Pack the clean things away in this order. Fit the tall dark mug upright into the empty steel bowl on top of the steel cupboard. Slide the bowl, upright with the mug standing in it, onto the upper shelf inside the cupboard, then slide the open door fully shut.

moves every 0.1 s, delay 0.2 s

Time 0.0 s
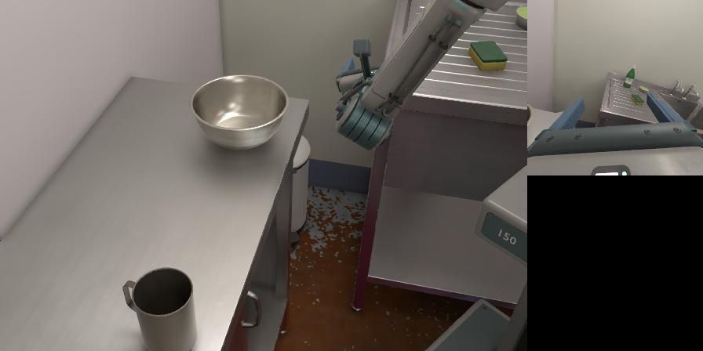C541 R557634495528506596590464476110e587557432

hold
R497500497500499500500
R493501493499496501500
R486504486498492502500
R479506479496488503500
R473507472495485504500
R469507467495483504500
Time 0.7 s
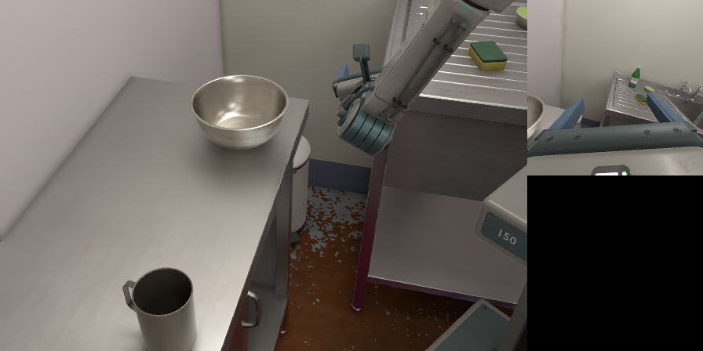C541 R551636489517510598593466487110e588556430

R468508465494482504500
R467508465494482503500
R468508465493482503500
R468508464493481503500
R469508463493481502500
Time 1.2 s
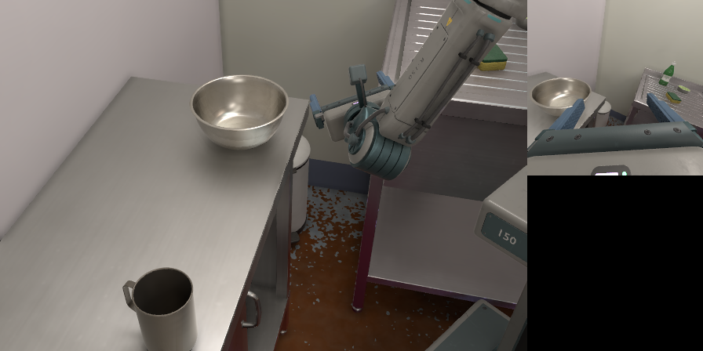C541 R535640472486520597594472520110e591555424

R469508463493482501500
R469507462493482501500
R470507461492482501500e502499499
R472507460492482500500e502499500
R472507461492482499500
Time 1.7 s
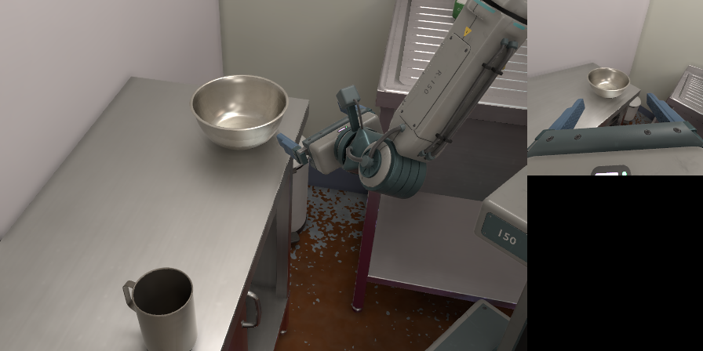C541 R520643454458530586584478549110e593555422

R472507459492482499500
R474507458492482499500
R476507457493482498500
R477506456493481497500
R479505455492482497500
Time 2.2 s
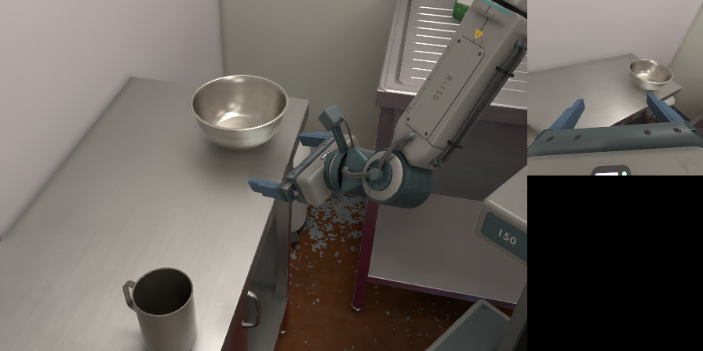C541 R506647433434541563564486576110e594555421

R482504454492482496500
R483505452492482495500
R483506452493482495500
R480508452493483494500
R477511452494483493500e484510501
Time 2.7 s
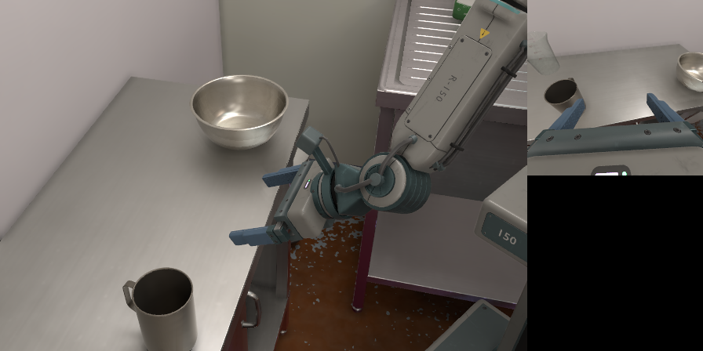C541 R495650407421554531533494594110e593555420

R474513457495484494500
R473515465496486495500
R477513475497490497500
R484510486498494498500
R491506494499497499500
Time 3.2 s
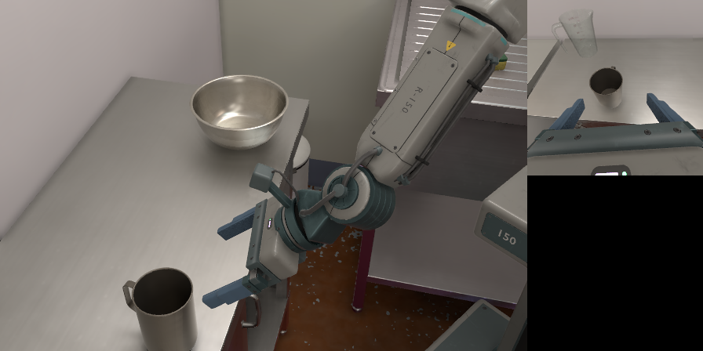C541 R483656386422563507508499600110e583562419

hold
hold
hold
hold
R499500500
R495503500
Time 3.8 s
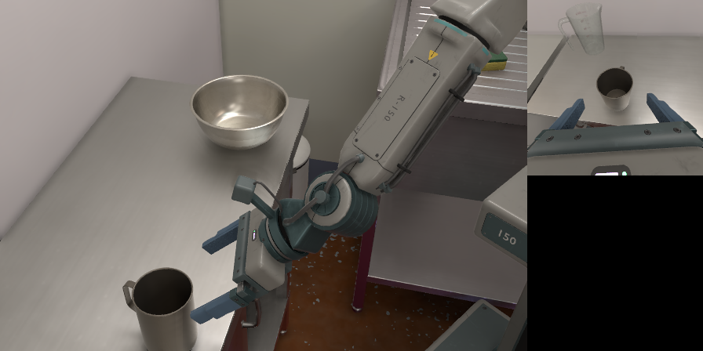C541 R480658385423564504505500600110e581563418

R490507500
R480514501
R472520501500499500497
R469523502
R472521502499500500495
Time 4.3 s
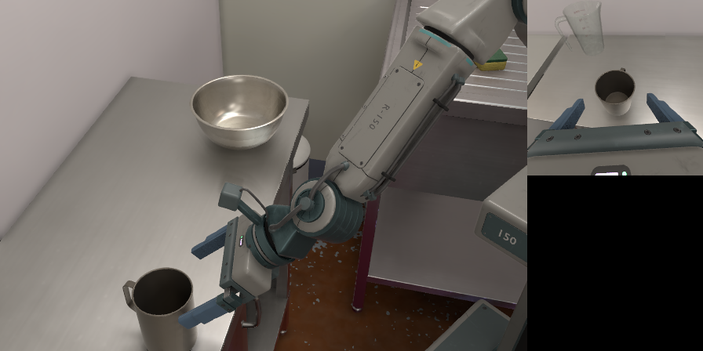C541 R473663385423564504505500600107e575569417

R480516501
R488510500500500500486
R494505500
hold
R499500500
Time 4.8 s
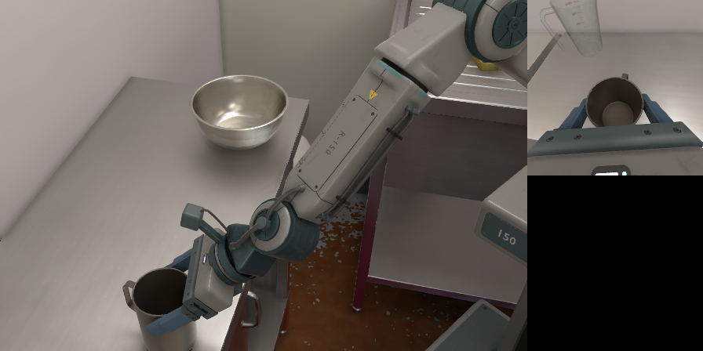C541 R463671386423564503504500600088e567577416

R500500500500500500460
R500500500500500500460
R500500500500500500490
R500500500500500500490
R500500500500500500490
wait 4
R500495500
R500488501500501500500
R500476505500502500500
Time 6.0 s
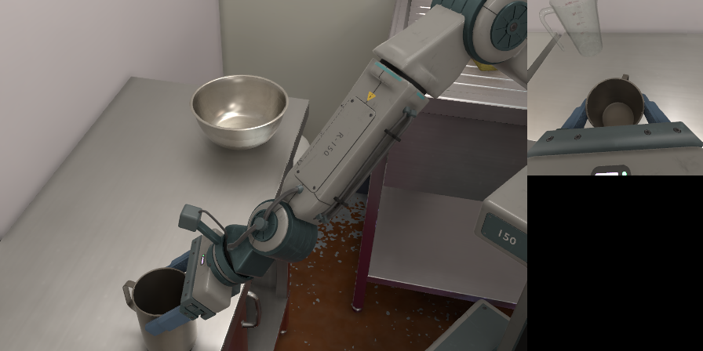C541 R463671386423564503504500600083e568577416

R501466510500504501500
R502458521500505501500
R503456530500505500500
R504459539500504500500e518477525
R504465544500504500500
